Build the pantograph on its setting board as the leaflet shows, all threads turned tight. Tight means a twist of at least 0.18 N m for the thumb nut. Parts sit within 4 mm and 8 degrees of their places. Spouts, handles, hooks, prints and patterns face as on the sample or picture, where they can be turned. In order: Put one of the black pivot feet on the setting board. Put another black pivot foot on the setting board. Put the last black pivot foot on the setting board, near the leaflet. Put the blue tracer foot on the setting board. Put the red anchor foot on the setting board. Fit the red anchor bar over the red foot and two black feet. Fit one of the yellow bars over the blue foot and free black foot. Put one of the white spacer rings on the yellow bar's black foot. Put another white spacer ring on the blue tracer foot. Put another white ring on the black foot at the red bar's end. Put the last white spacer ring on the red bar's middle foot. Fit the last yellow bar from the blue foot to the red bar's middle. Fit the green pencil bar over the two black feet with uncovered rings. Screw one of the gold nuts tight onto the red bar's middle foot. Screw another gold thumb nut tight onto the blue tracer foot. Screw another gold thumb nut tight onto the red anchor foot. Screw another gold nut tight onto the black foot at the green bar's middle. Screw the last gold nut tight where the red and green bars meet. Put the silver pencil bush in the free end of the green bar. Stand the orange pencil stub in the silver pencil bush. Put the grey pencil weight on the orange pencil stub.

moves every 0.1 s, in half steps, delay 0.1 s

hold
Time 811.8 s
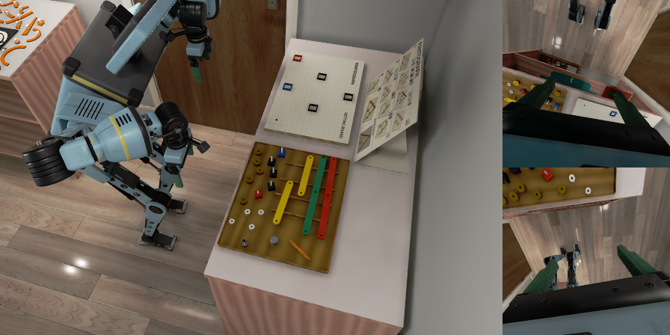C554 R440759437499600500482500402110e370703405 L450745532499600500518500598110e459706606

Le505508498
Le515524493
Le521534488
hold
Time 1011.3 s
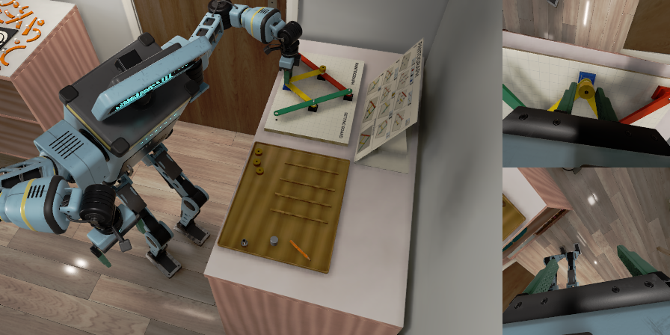C554 R405759375499600501437500422110e328703379 L527800577499600500525500597035e463748619

L500500500500394500500
L500500500498396499500
L500500500498396499500e497502501
L500498500500394500500
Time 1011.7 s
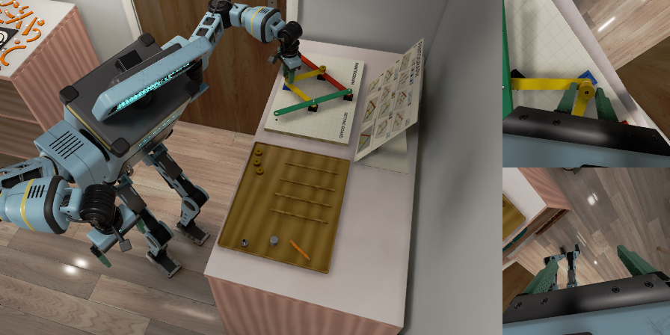C554 R405759375499600501437500422110e328703379 L527800577499600500451500587035e463747619

L500500500500396500500
L500502500500396500500e500498500
L500500500500396500500
L500498500500396500500e500500500
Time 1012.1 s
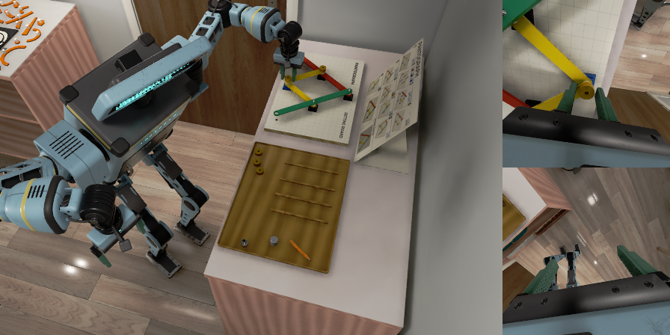C554 R405759375499600501437500422110e328703379 L527800577499600500403499526035e463747619

L500500500500396500500
L498500499500396500500e497500501
L498500499500394500500
L500500500500396500500e500500500
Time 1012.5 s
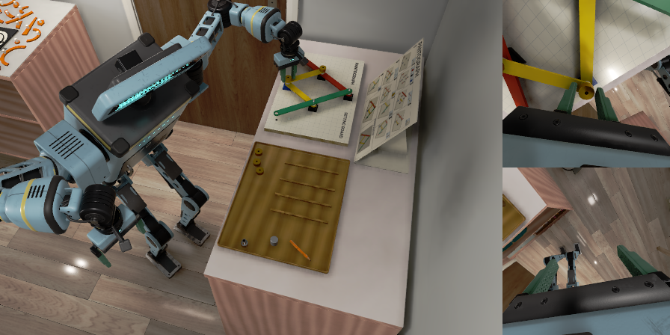C554 R405759375499600501437500422110e328703379 L527799577499600500413499450035e463747619

L500500500500396500500
L500500500498394499500
L500500500500394500500e500500500
L500500500500396500500
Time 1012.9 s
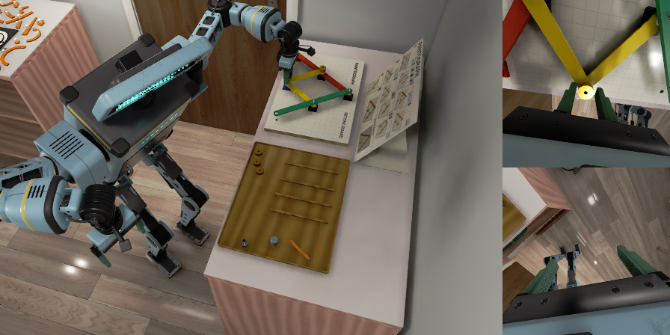C554 R405759375499600501437500422110e328704379 L527799577499600500474500403035e462746619

L502500501500398500500
L500500500500396500500e500498500
L500500500500396500500
L500500500500396500500e503500499
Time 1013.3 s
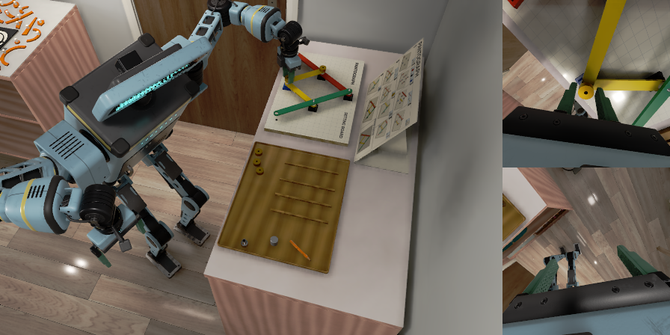C554 R405759375499600501437500422110e328704379 L527799577499600500550501414035e462746619

L500500500500396500500
L500500500500396500500e500500500
L500500500500402500489
L500500500500430500500
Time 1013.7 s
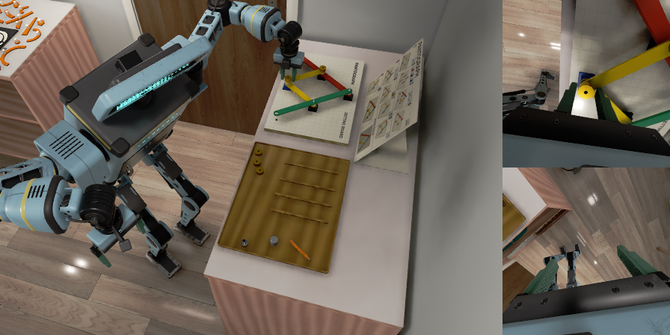C554 R405759375499600501437500422110e328704379 L527799577499600500597501474035e462745619

L500500500500468500500
L500500500500528500500
L500500500500580500500e500504500
L500500500500602500495
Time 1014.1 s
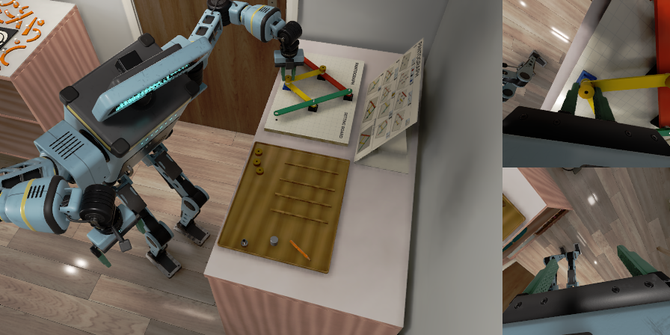C554 R405759375499600501437500422110e328704379 L527799577499600500600501496027e462744619

L500500500500608500500e499508502
L500500500500608500500
L502502501500606500500e503502499
L502500501500606500500
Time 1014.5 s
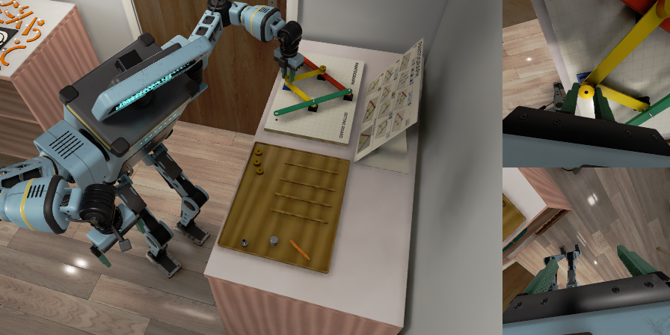C554 R405759375500600500437500422110e328703379 L527799577499600500567501426027e462745619

L502500501501608498500e503508499
L502500501501608498500
L502500501501606498500
L502500501501606498500e500504500
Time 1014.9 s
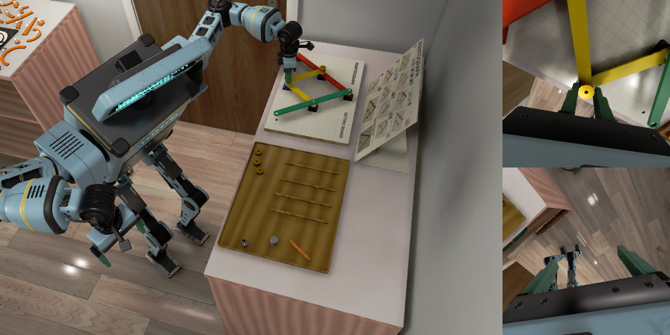C554 R405759375500600501437500422110e328704379 L527799577499600500493500400027e463746619

L503500499498608499500
L503500499498606499500e503506499
L501500498501606498500
L501500498501608498500e500504500
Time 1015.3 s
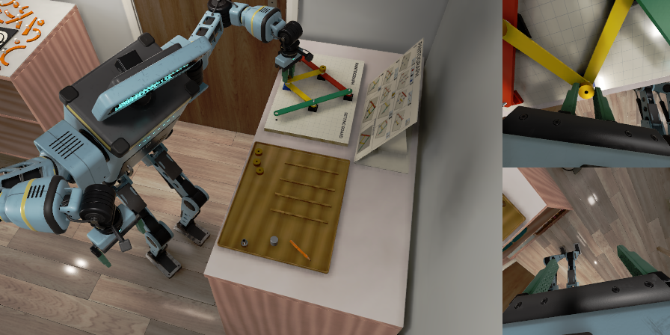C554 R405759375499600501437500422110e328704379 L527799577498600500424499435027e463747619

L500500500498608499500
L502500501498608499500e497504501
L501500498500606500500
L501500498500606500500e503502499
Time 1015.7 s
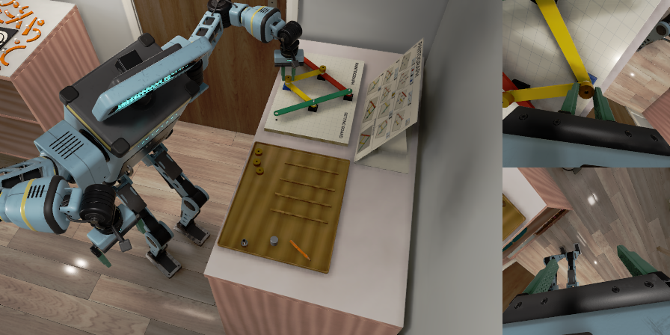C554 R405759375499600501437500422110e328704379 L527799577499600500401499511027e462747619

L501500498500608500500
L500500500498608499500e500508500
L500500500498608499500
L501500498500606500500
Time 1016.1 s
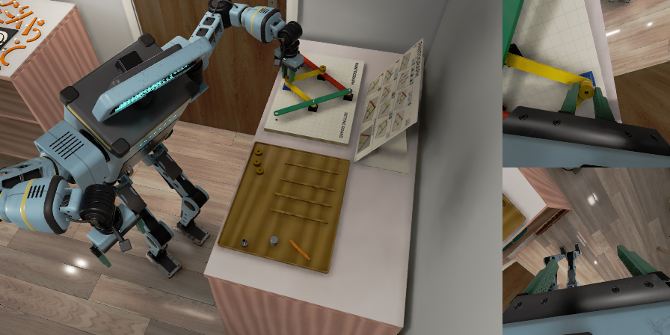C554 R405759375500600501437500422110e328704379 L527800577499600500439499579027e463748619

L501500498500608500500e503502499
L501500498500606500500
L500500500500598500500e503506499
L498500499500564500500
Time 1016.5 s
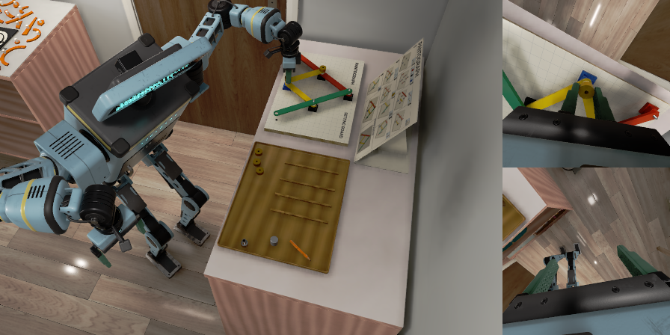C554 R405759375499600501437500422110e328704379 L527800577499600500514500599027e463748619

hold
hold
hold
L500500500497496501510
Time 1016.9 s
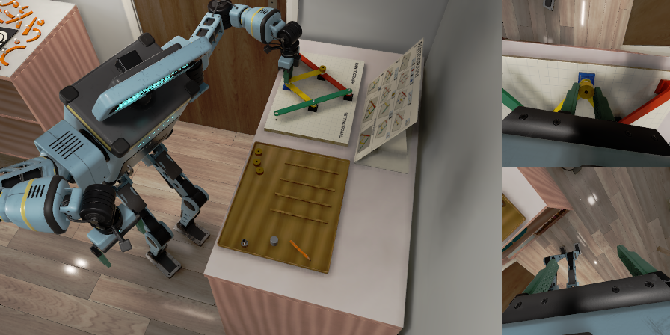C554 R405759375499600501437500422110e328703379 L527800577499600501541500591027e463749619

L500500500497486501508
L500500500500452500500
L500500500500416500500e500500500
L500500500500398500500
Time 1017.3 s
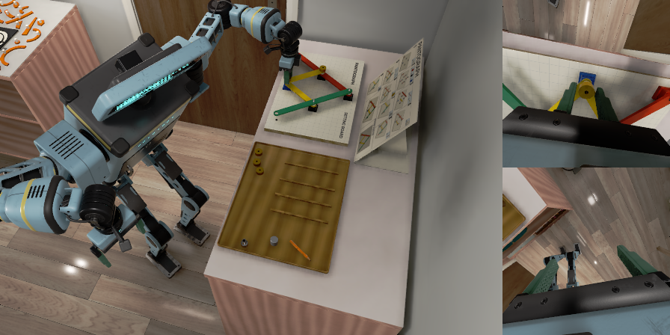C554 R405759375499600501437500422110e328704379 L527800577499600500526500597035e463748619

L500500500500396500500
L500500500500394500500e500500500
L500500500500394500500
L500500500500396500500e500502500
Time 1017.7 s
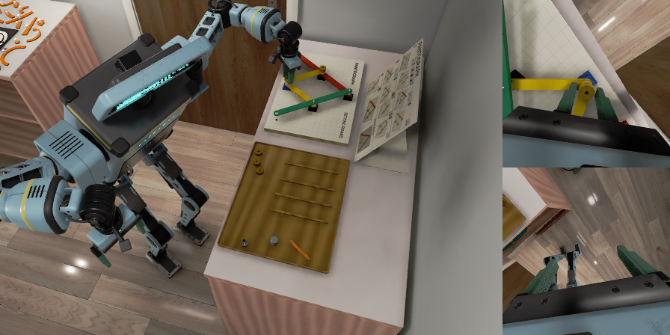C554 R405759375499600501437500422110e328704379 L527800577499600500451499587035e463748619

L500500500500396500500
L500500500500396500500
L500500500500396500500e503500499
L500500500500396500500
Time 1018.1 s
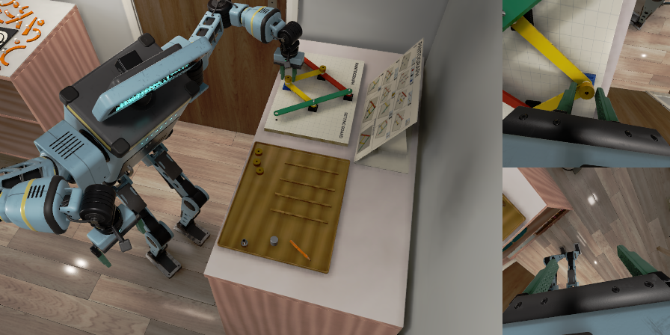C554 R405759375499600501437500422110e328704379 L527800577499600500404499526035e463747619

L500500500498396499500
L500500500500396500500e497498501
L500500500500396500500
L500500500500396500500e500502500
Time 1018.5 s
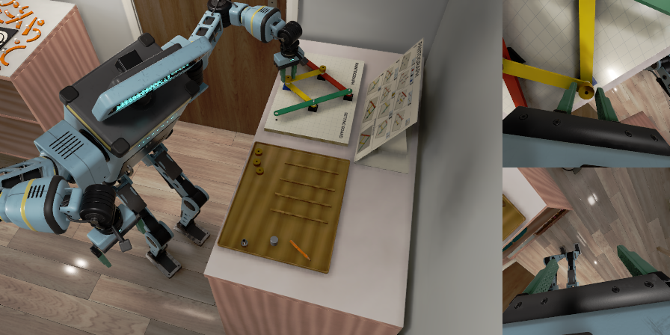C554 R405759375499600501437500422110e328704379 L527800577499600500413499450035e463747619

L500500500500396500500
L500500500500396500500e500498500
L500500500500394500500
L500500500500394500500e500500500
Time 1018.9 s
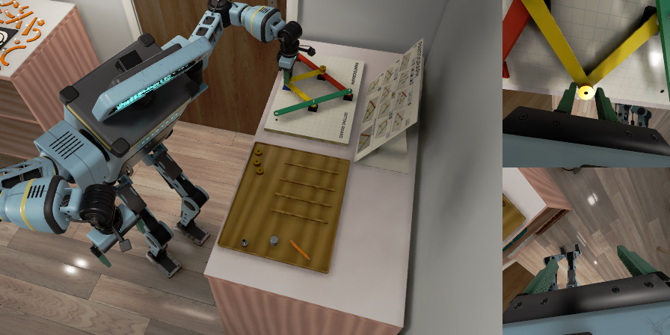C554 R405759375499600501437500422110e328704379 L527800577499600500473500404035e463746619

L500500500500396500500
L500500500500396500500e500500500
L500500500500396500500
L500500500500394500500e500498500
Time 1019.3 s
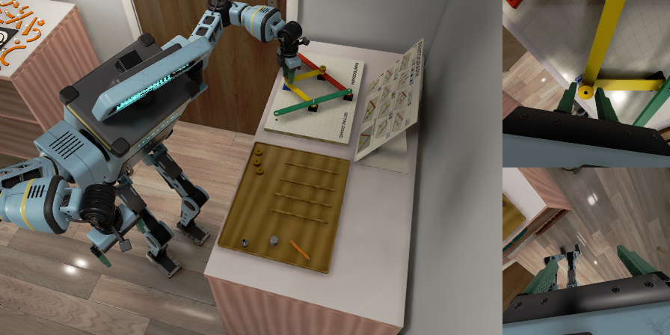C554 R405759375499600501437500422110e328704379 L527800577499600500549500413035e462746619

L500500500500396500500
L500500500500396500500e500500500
L500500500500400500488
L500500500500428500500
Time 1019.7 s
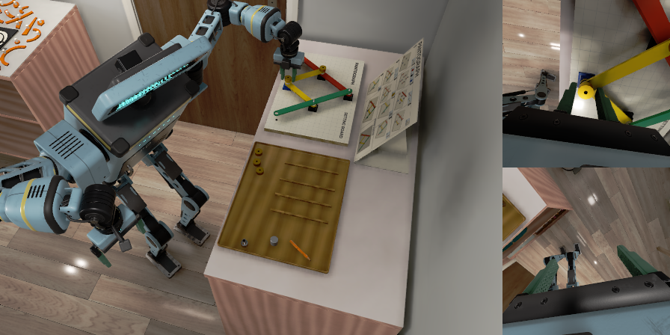C554 R405759375499600501437500422110e328704379 L527800577499600500596501473035e462745619

L500500500500466500500
L500500500500528500500e503502499
L500500500500580500500
L500500500500604500496e503504499
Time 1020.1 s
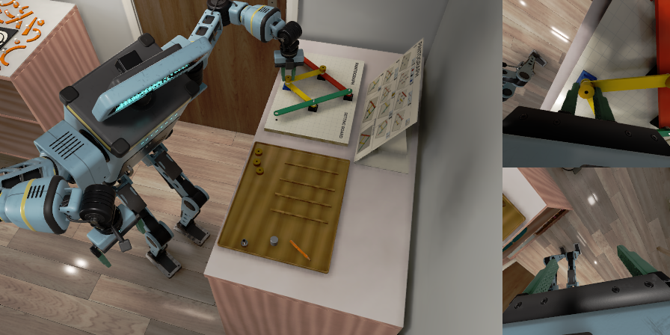C554 R405759375499600501437500422110e328704379 L527800577500600500600500496027e462745619

L500500500500606500500
L500500500500606500500e499508502
L500500500500608500500
L502500501500608500500e503504499
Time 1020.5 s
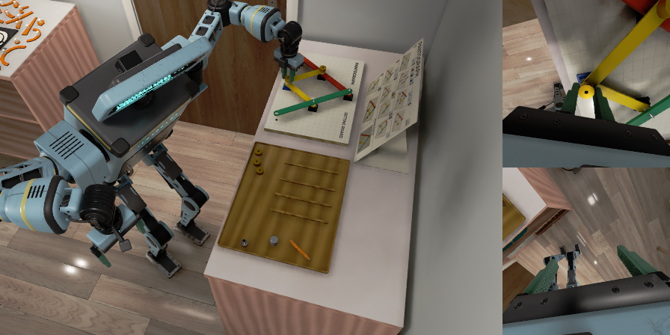C554 R405759375499600501437500422110e328703379 L527800577499600500568501426027e462746619

L502500501501608498500
L502500501501608498500e500506500
L502500501501608498500
L502500501500608500500
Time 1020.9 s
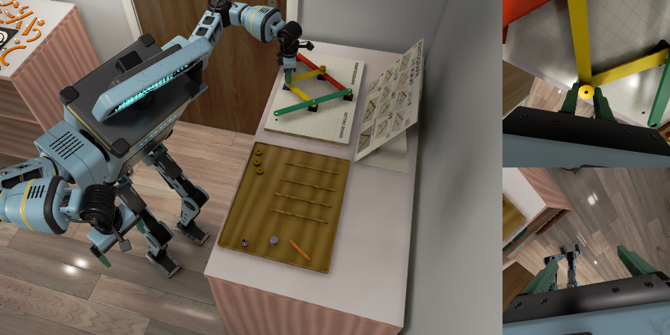C554 R405759375499600501437500422110e328704379 L527800577499600500494500400027e463746619

L503500499500606500500e499506502
L503500499499606497500
L501500498499608497500
L500500500500608500500e500504500
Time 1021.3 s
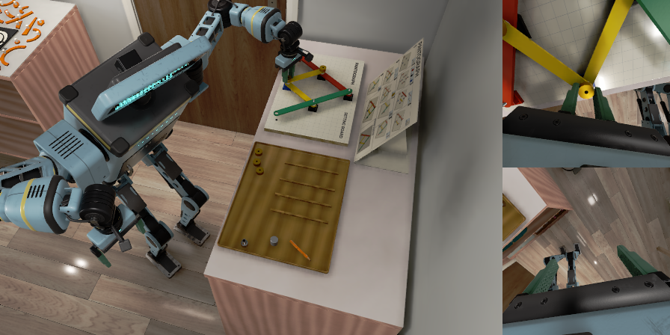C554 R405759375500600500437500422110e328703379 L527800577499600500424499436027e463747619

L500500500500608500500
L501500498500608500500e503506499
L501500498500606500500
L501500498500608500500e503504499
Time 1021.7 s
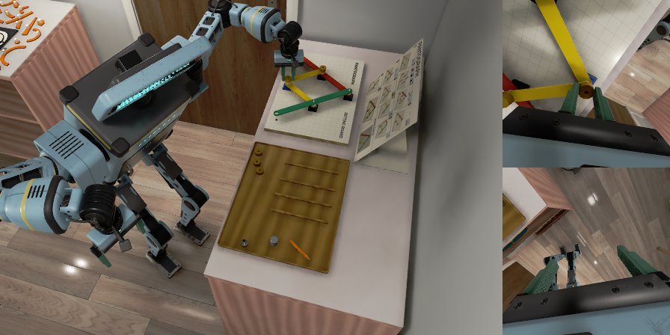C554 R405759375499600501437500422110e328704379 L527800577499600500401499511027e463747619

L500500500498606499500
L500500500498606499500e497504501
L501500498500608500500
L501500498500608500500e503502499
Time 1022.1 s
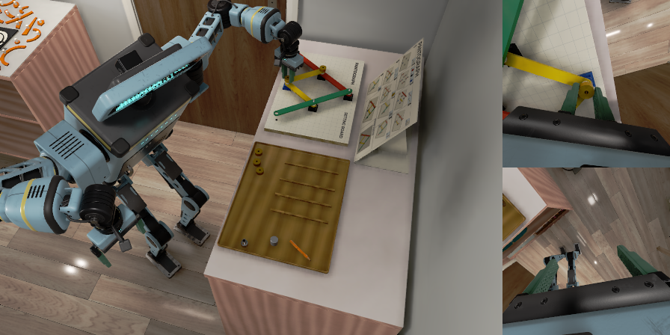C554 R405759375499600501437500422110e328703379 L527800577499600500439499579027e462748619

L501500498500608500500
L500500500498608499500e497506501
L500500500498600499500
L501500498500562500500
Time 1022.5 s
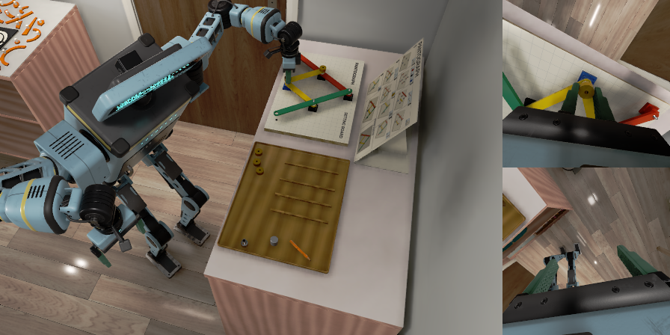C554 R405759375499600501437500422110e328703379 L527800577499600500515500599027e463748619

hold
hold
L500500500498500499500
hold
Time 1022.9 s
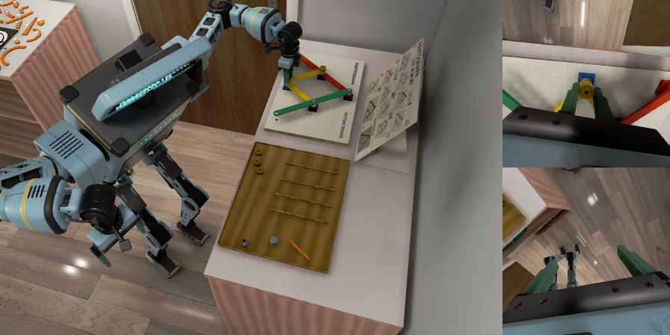C554 R405759375499600501437500422110e328703379 L527800577499600501541500591027e463748619

hold
L501500498500496500510
L501500498500486500508
L500500500498452499500e497506501
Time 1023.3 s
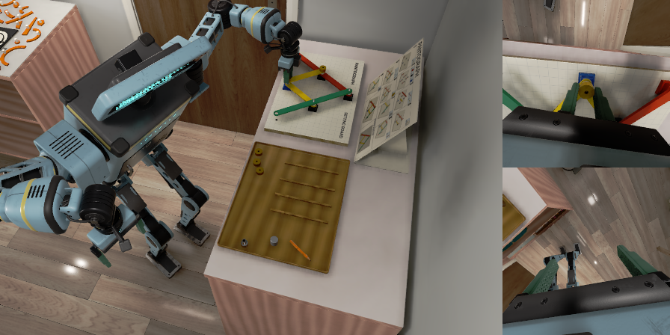C554 R405759375499600501437500422110e328703379 L527800577499600501540500592034e463748619

L499500502498416499500
L499500502500400500500
L500500500500396500500e500498500
L500500500500396500500
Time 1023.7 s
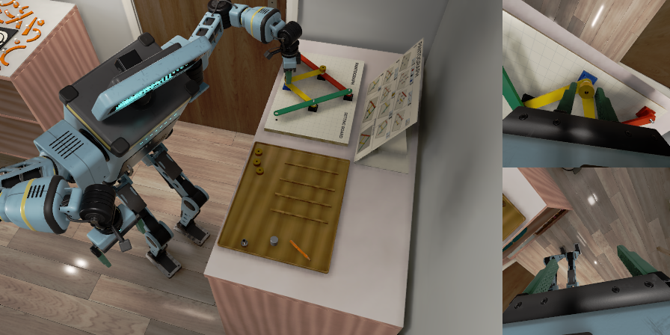C554 R405759375499600501437500422110e328703379 L527800577499600500488500599035e463748619

L500500500500396500500e500502500
L500500500500394500500
L500500500500396500500
L500500500500396500500e500500500
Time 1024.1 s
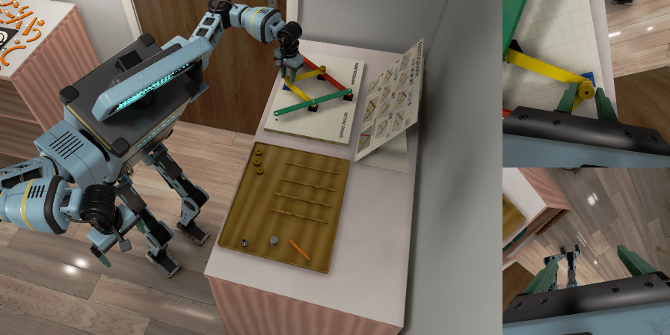C554 R405759375499600501437500422110e328704379 L527800577499600500421499561035e463748619

L500500500500396500500
L500500500498396499500e497500501
L500500500498396499500
L500500500500396500500e500500500
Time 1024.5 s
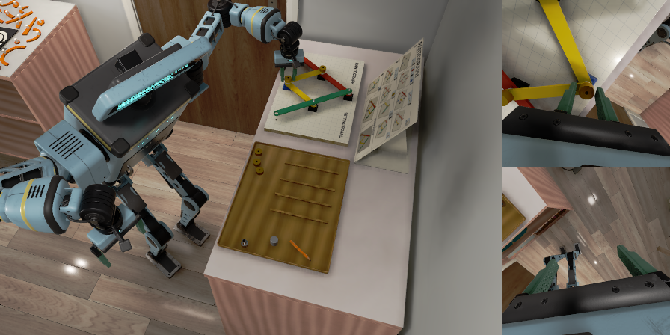C554 R405759375499600501437500422110e328703379 L527800577499600500401499487035e462747619

L500500500500394500500
L500500500500396500500
L500500500500396500500e500500500
L500500500500396500500
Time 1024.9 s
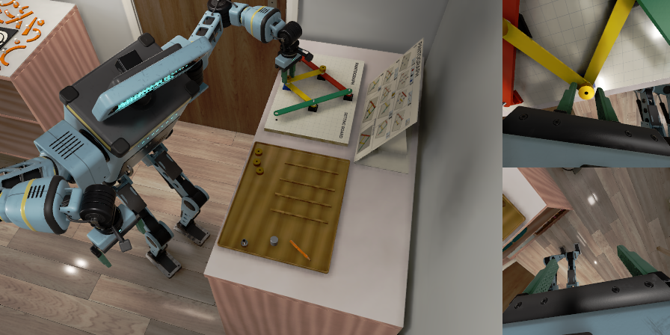C554 R405759375499600501437500422110e328704379 L527800577499600500439500421035e462746619

L500500500500396500500
L500500500500394500500e503500499
L500500500500396500500
L500500500500396500500
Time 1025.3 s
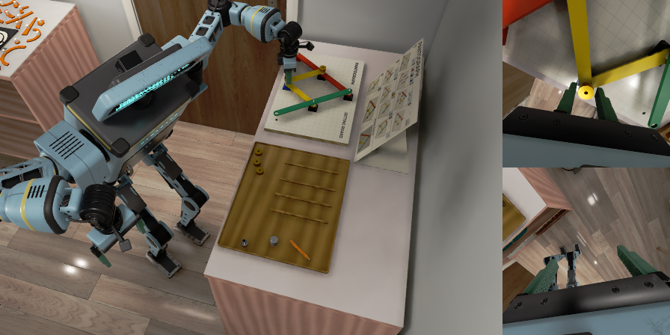C554 R405759375499600501437500422110e328704379 L527800577499600500513500401035e462746619

L500500500500396500500e500498500
L500500500500396500500
L500500500500396500500e500500500
L500500500500396500500
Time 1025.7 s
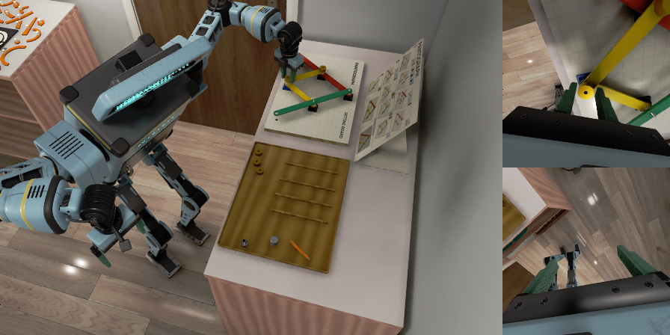C554 R405759375499600501437500422110e328703379 L527800577499600500579501439035e462745619

L500500500500402500488e500500500
L500500500500428500500
L500500500500468500500
L500500500500528500500
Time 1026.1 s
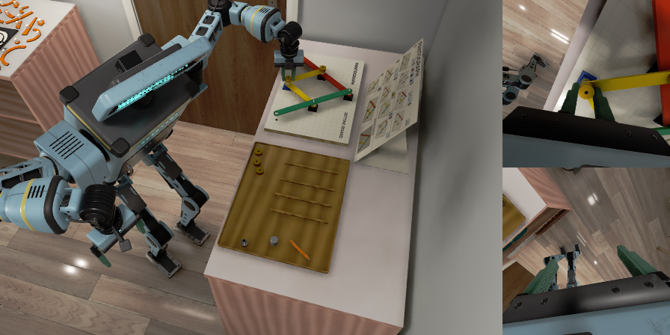C554 R405759375499600501437500422110e328704379 L527800577499600500600501502027e462745619

L500500500500580500500e503504499
L500500500500602500500
L500500500500606500500e503504499
L500500500500606500500
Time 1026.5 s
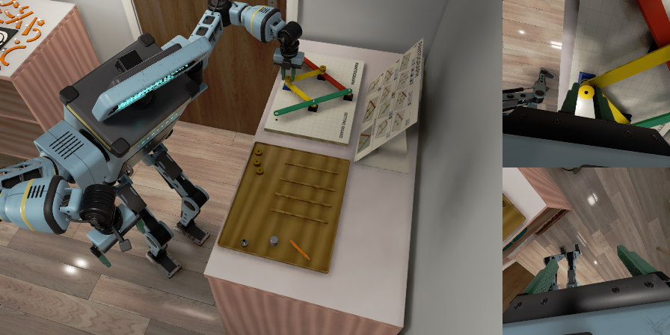C554 R405759375499600501437500422110e328704379 L527800577499600500591501459027e462745619

L500500500500606500500e503504499
L500500500500606500500
L500500500500606500500e503506499
L500500500500604500500
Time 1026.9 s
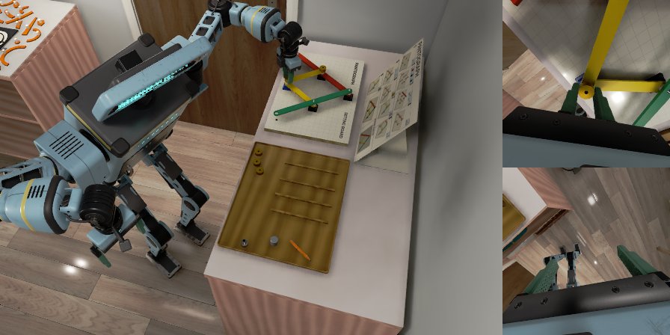C554 R405759375499600501437500422110e328704379 L527800577499600500534501406027e462746619

L500500500500606500500
L500500500500606500500e503504499
L501500498500604500500
L501500498500604500500e499504502
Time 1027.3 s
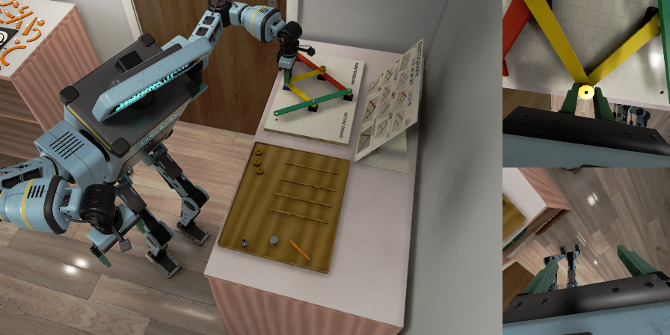C554 R405759375499600501437500422110e328704379 L527800577499600500457499410027e462746619

L501500498501606498500
L501500498501608498500e500504500
L501500498501606498500
L501500498500608500500e503504499
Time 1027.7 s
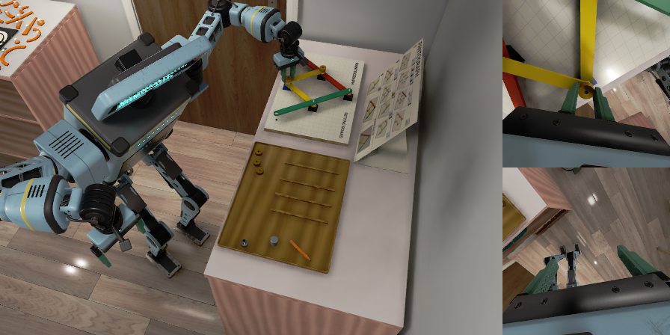C554 R405759375499600501437500422110e328703379 L527800577499600500406499466027e462747619

L501500498500610500500
L500500500500608500504e500502500
L502500501500600500500
L502500501500564500500
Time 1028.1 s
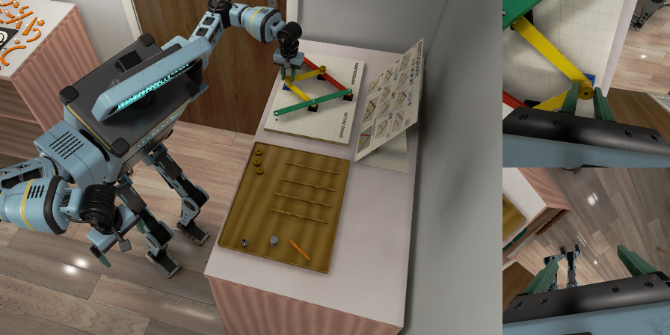C554 R405759375499600501437500422110e328704379 L527800577499600500410499543027e463747619

L502500501500526500500
hold
hold
hold
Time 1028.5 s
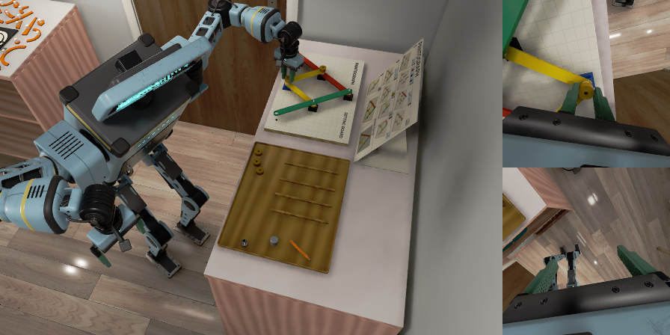C554 R405759375499600501437500422110e328704379 L527800577499600500425499567027e463747619

hold
L502500501500540500500e503508499
L502500501500574500500
L501500498500554500500
L501500498500520500500
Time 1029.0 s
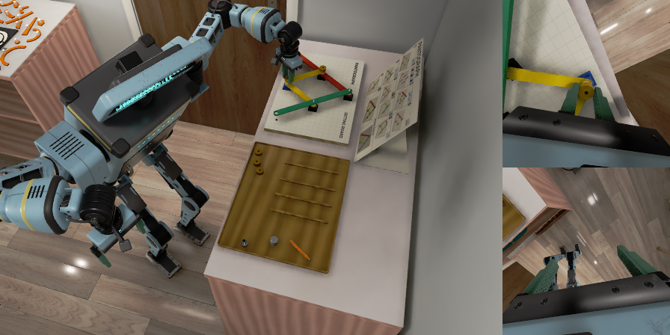C554 R405759375499600501437500422110e328704379 L527800577499600500449499586027e463748619

hold
hold
L501500498500504500510
hold
hold
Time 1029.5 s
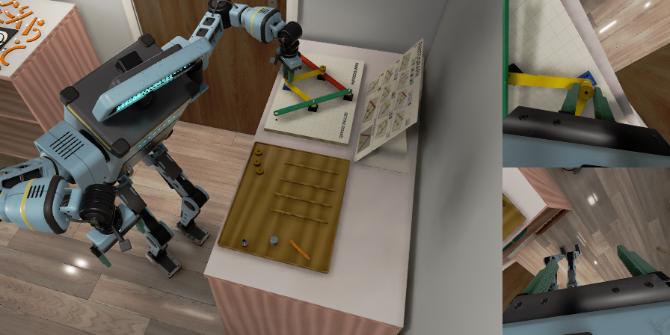C554 R405759375499600501437500422110e328704379 L527800577499600500452499588032e463748619

hold
hold
hold
hold
L498476499
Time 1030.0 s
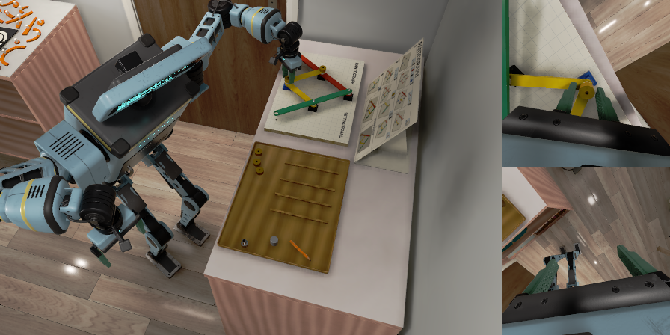C554 R405759375499600501437500422110e328704379 L527800577499600500453499588037e463748619

L497454490500496500500
L486462455500484500500e519504494
L476484419500470500500e531506490
L472496405500464500500e542502483
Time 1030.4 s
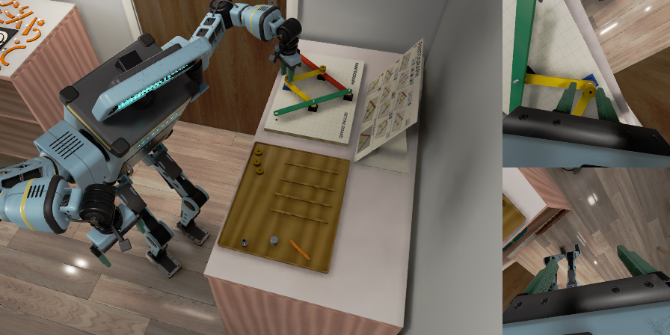C554 R405759375500600500437500422110e328704379 L525793570499600500446500584037e465748618

L471498403500464500500e547502481
L469498402500464500500e556504473
L471498403500464500500
L471500403497462501500
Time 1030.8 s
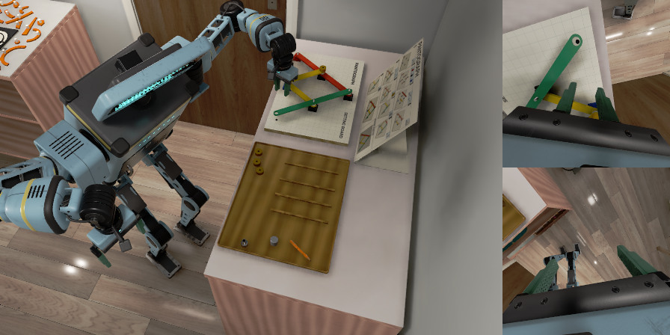C554 R405759375499600501437500422110e328703379 L519792549499600501425499567037e475748613

L471502403497462501500
L471500403500464500500
L471500403500464500503
L471500403500462500500
